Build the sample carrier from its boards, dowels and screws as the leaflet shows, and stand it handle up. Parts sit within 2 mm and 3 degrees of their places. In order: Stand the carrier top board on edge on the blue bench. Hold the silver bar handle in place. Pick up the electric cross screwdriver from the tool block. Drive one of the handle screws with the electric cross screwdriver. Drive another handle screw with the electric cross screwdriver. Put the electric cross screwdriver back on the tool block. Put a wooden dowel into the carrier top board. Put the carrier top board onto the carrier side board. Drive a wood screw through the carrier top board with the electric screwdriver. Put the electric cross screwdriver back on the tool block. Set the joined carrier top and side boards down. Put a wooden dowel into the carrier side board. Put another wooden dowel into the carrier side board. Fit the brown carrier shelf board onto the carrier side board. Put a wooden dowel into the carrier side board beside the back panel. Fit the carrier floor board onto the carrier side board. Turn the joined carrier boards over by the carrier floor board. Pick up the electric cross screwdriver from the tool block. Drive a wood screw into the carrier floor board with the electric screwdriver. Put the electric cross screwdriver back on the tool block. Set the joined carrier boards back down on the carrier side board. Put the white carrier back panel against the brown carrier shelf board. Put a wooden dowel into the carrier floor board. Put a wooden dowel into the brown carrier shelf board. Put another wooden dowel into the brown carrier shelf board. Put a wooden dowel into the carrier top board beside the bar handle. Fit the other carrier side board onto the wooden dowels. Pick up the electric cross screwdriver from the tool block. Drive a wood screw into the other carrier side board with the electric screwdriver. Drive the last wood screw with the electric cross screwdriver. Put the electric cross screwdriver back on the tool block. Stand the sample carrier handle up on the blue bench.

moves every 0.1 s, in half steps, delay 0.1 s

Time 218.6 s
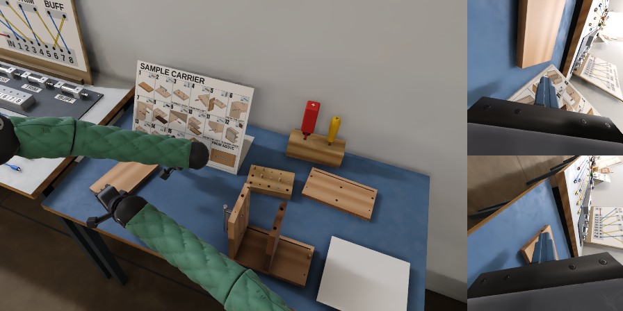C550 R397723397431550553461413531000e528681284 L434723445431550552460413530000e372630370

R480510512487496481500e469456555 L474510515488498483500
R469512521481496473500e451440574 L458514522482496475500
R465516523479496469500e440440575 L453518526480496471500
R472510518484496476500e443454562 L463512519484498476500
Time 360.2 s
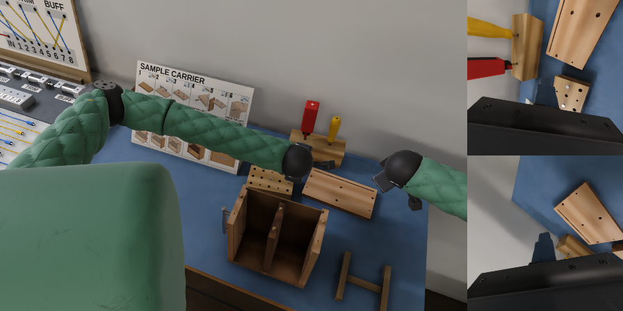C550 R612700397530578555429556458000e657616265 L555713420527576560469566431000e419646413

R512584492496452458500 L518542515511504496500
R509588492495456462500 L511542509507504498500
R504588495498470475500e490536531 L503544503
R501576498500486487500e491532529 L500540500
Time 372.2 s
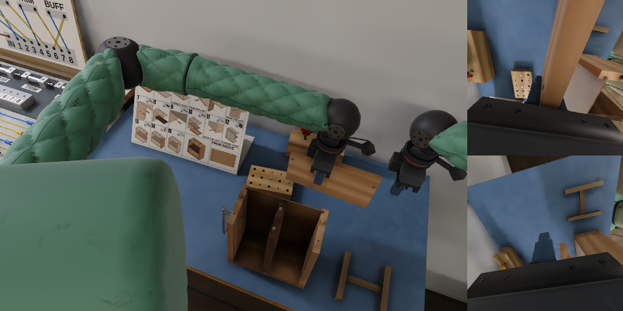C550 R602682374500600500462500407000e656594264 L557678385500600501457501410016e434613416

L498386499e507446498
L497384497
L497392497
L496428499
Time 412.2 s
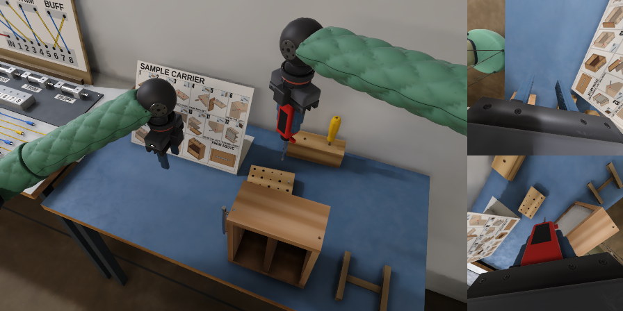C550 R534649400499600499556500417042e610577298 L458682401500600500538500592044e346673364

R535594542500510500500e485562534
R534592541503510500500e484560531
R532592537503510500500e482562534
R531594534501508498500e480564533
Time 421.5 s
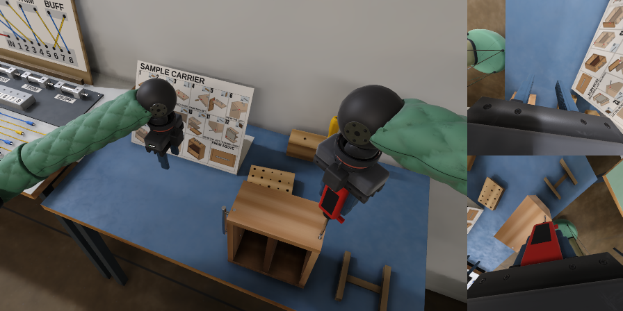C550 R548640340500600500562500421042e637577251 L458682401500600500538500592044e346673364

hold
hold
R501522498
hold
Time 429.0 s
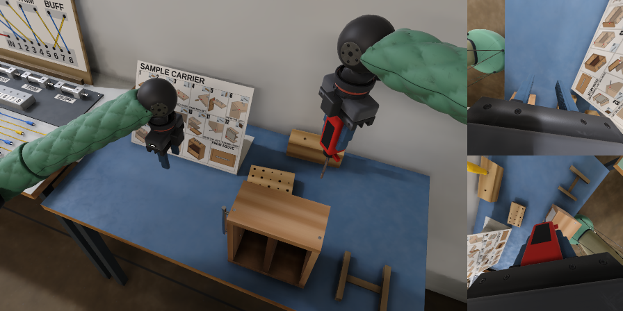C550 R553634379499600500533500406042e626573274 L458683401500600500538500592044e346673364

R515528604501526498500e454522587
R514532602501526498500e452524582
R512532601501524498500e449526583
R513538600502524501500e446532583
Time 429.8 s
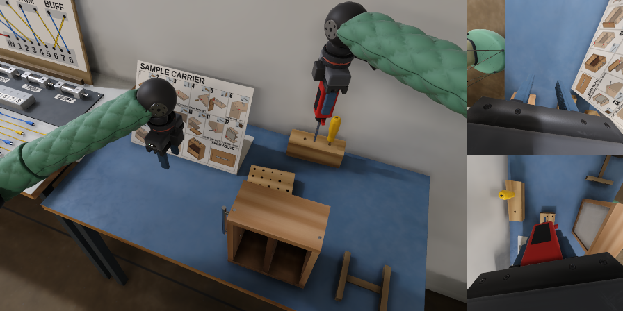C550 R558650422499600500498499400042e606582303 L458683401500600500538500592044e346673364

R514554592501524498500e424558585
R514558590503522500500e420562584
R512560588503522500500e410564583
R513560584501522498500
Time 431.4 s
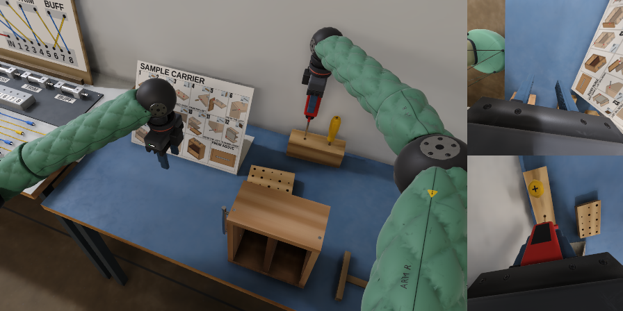C550 R562684456499600500470500405042e578606329 L457683401500600500538500592044e346673364

R502532494
R502544494
R499558494
R500558497
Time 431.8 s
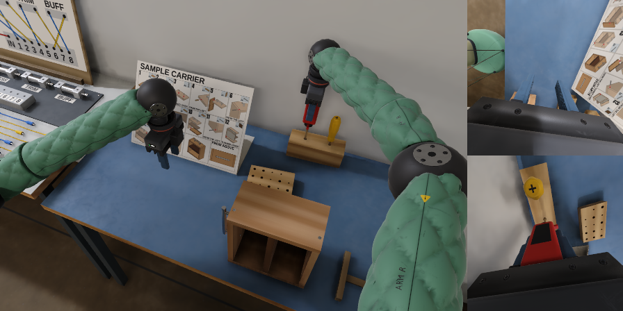C550 R562695456499600500470500405042e577613330 L458682401500600500538500592044e346673364

R501542496
R501522496500500500514
R501504496e456524521
hold
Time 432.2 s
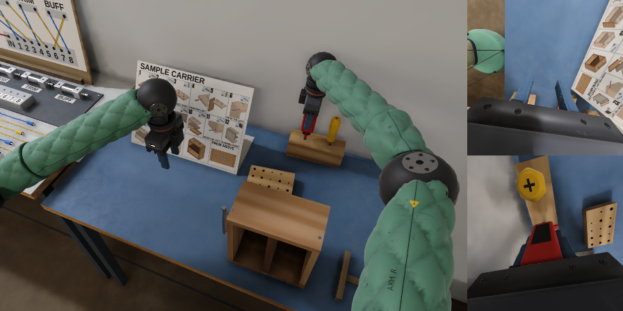C550 R562702456499600500470500405056e575617331 L458683401500600500538500592044e346673364

hold
R501498496
hold
R501498496
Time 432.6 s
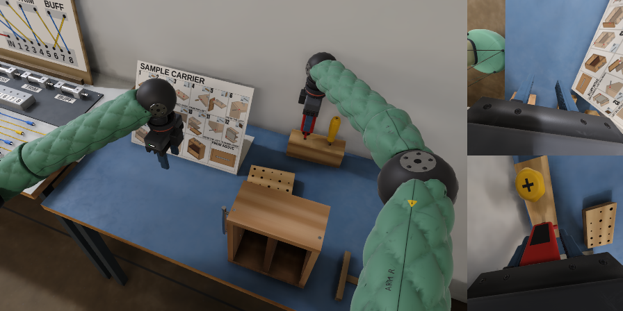C550 R562702456499600500470500405056e575617331 L458683401500600500538500592044e346673364

hold
hold
R501456496
R501416496
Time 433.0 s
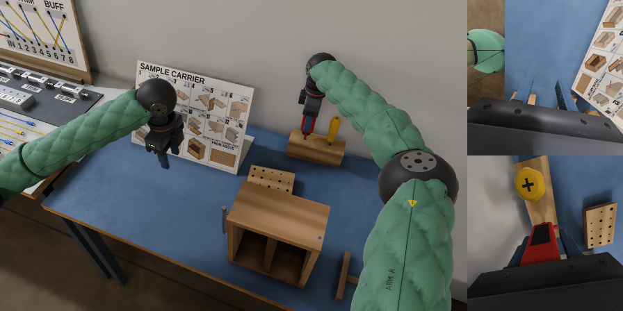C550 R562700456499600500470500405056e576616330 L458683401500600500538500592044e346673364

R501392496e481464510
R501402490e480464509
R492414472
R483428449
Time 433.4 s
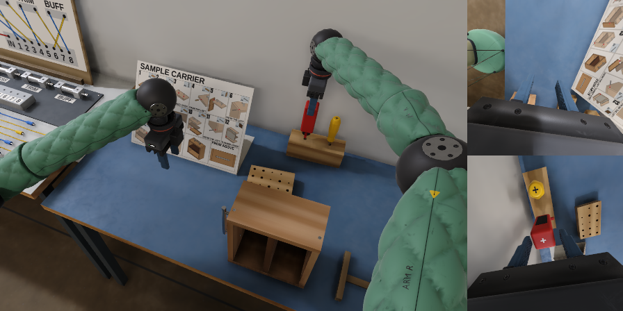C550 R562679453499600501470500405056e580603327 L457683401500600500538500592044e346673364

R477442431
R470448420e544468469
R465452414e542464465
R467456421e533470470
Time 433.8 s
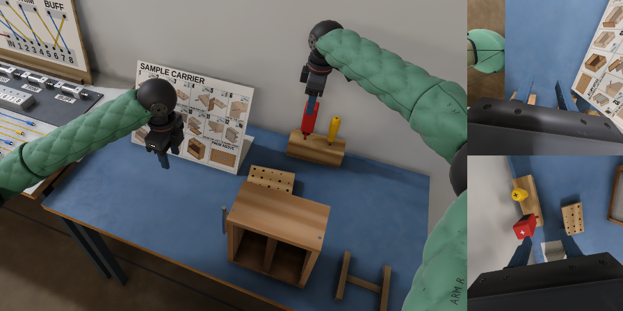C550 R556669439500600501470501405056e594592317 L458682401500600500538500592044e346673364

R480472446
hold
hold
R501500498
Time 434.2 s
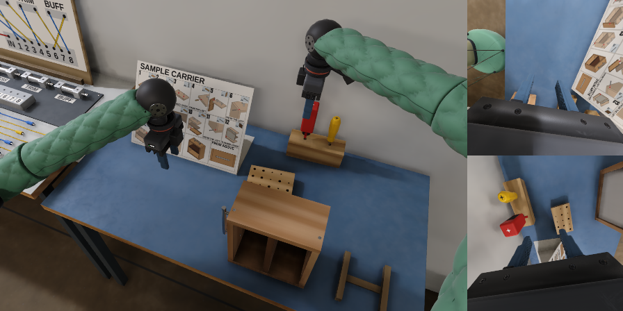C550 R553665432500600500470500405056e597589314 L457683401500600500538500592044e346673364

B499500500
B491500500
B477500500
B462499500
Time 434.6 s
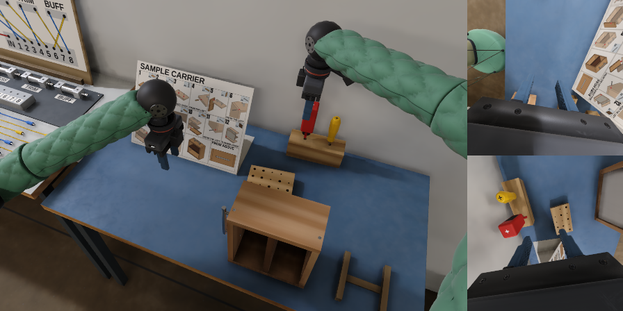C550 R552667430499600500470499405056e597589309 L456683398500600500538500592044e344673360

B451499500
B444501499
B442501499
B449500501
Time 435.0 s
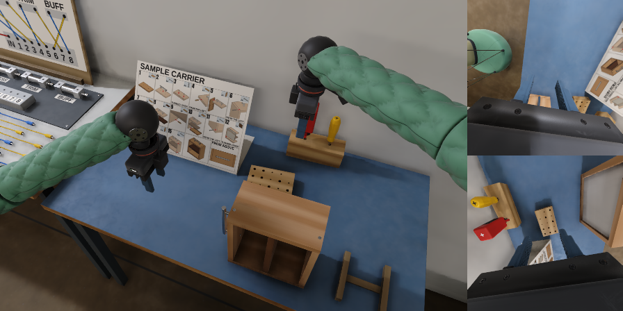C550 R544664407499600501470500405056e589588288 L448682375500600501538499592044e336673340

B462499502
R505514512 B476499501
hold
hold
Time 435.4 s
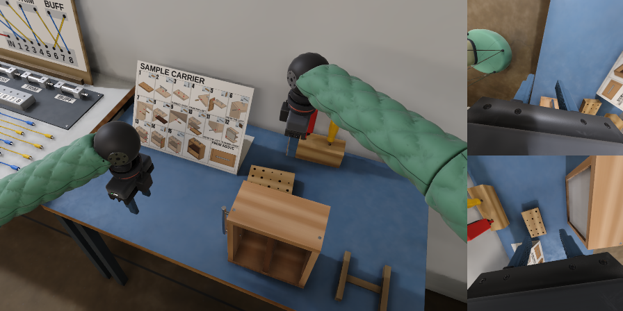C550 R539665398499600500470500405056e583590281 L444683367500600500538500593044e333673330

hold
hold
hold
hold
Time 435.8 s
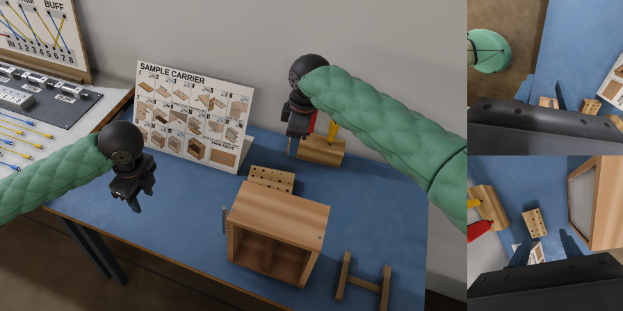C550 R539666398499600500470500405056e584589279 L444683367500600500538500593044e332673330

hold
hold
hold
hold
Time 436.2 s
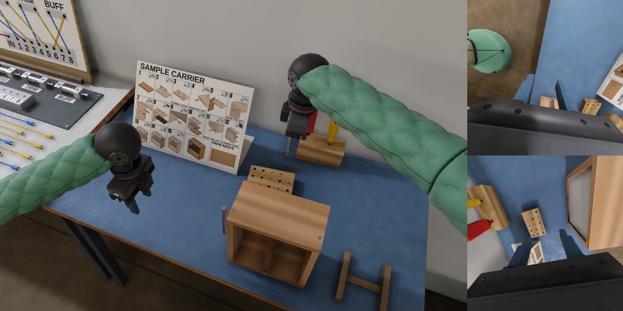C550 R539665398499600500470500405056e584589280 L444683367500600500538500593044e332673330

R486486454511488493490
R471476413523474485500e550466446
R466468391530468483500e558458434
R463470391530468483500e550462437
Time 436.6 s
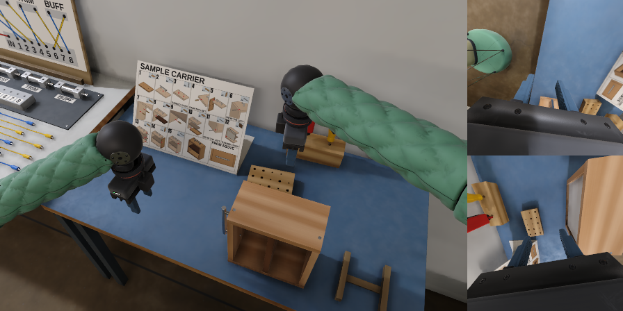C550 R534662385507599514485515402046e594581269 L444682367500600500538500593044e332673330

R464478397529468480500e540470445
R464486400529466477500e534474450
R465494401529464475500e528476453
R465500398531462469500
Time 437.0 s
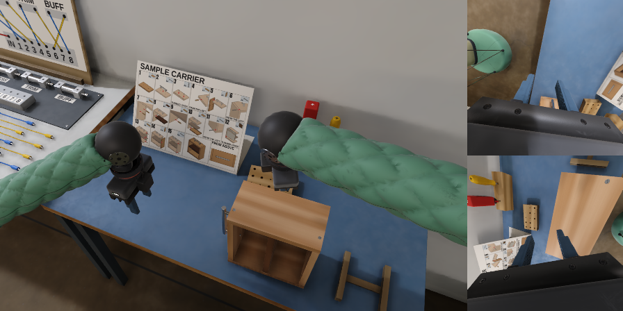C550 R527659364516591538512536408046e603573255 L444683367500600500538500593044e332673330

R467512399534462463500
R470520408533464460500
R474532416532464456500
R478542424533466452500
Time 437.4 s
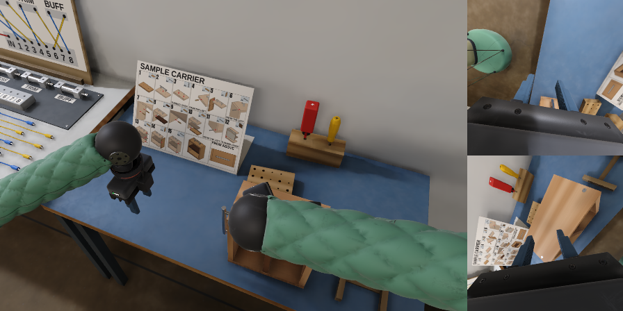C550 R521663345526573564548548426046e605572251 L444682367500600500538500593044e332673330

R481552435532470449500
R483562442532472446500e482576556
R489574454531476445500e476598566
R495584465529482443500e472622568
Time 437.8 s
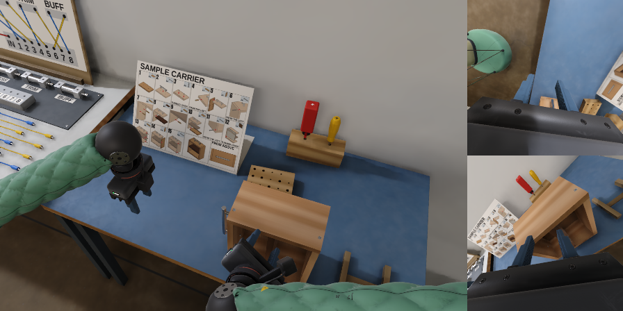C550 R517677333533545583577538449046e602584261 L444683367500600500538500593044e332673330

R498592477529486443500e472638562
R503600487528488445500e484660538
R505606497526490446500e489668519 Le509504502
R510598506524492452500e497656497
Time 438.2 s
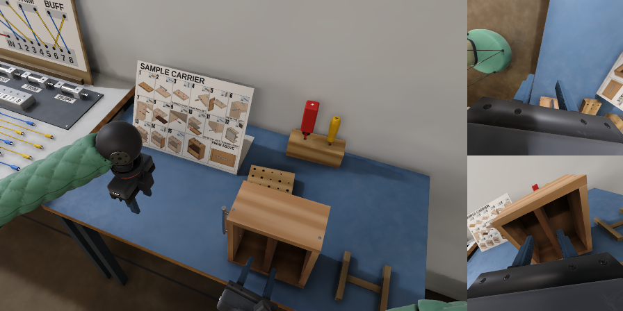C550 R517697331536514592592513462046e598615270 L444683367500600500538500593044e333673330

R515568526517496467500e508620478
R519538539508498481500e518584466
R516510531e516538474
Re506514490
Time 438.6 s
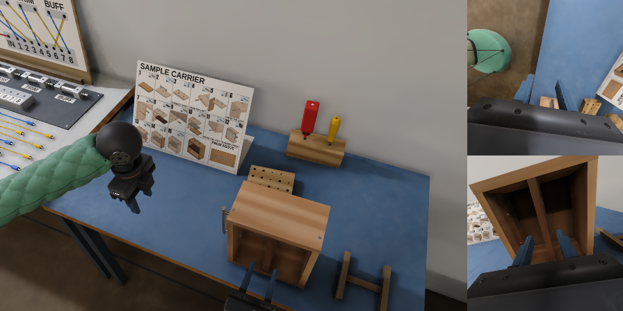C550 R520707337536500593593500464046e600633265 L444683367500600500538500593044e332673330

R502496501
R503498500501500498500
R503498500
hold
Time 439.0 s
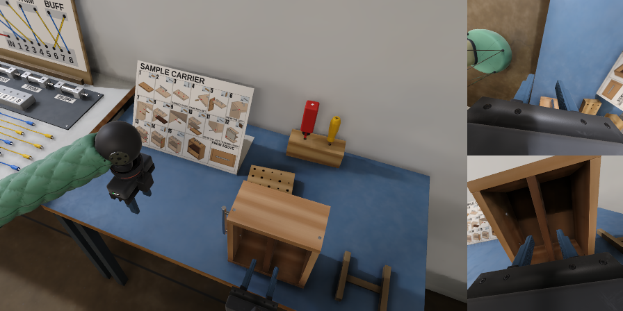C550 R520707337535500594594499465046e600633265 L444683367500600500538500593044e332673330

hold
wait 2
R503496497
hold
R503498497
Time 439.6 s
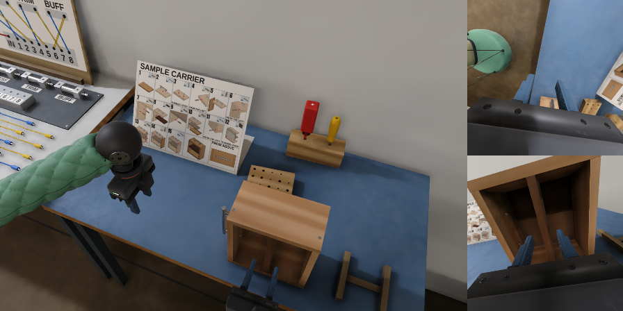C550 R520707337535500594594499465046e600633264 L444683367500600500538500593044e333673330

hold
hold
R505498512e509516486
R510498529502500501500e515534473
R518498541e520536467
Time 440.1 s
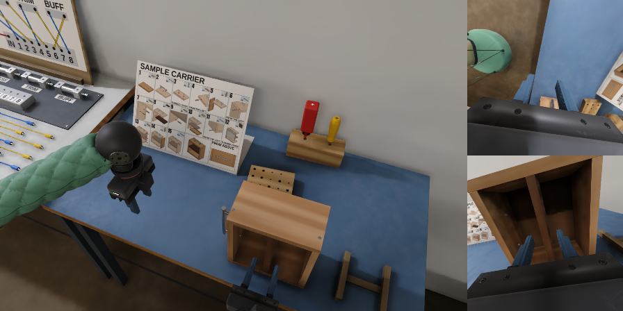C550 R521707340536500593593500464046e602636262 L444683367500600500538500593044e333673330

R520496548e516532472
R522496552
R520498554
R519496555
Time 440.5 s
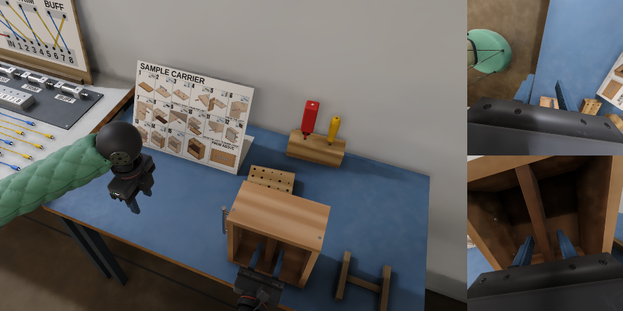C550 R525707352536499593593500464046e603640259 L444682367500600500538500593044e332673330

R520496551
R516496537e493492512
R510496522
R505496509
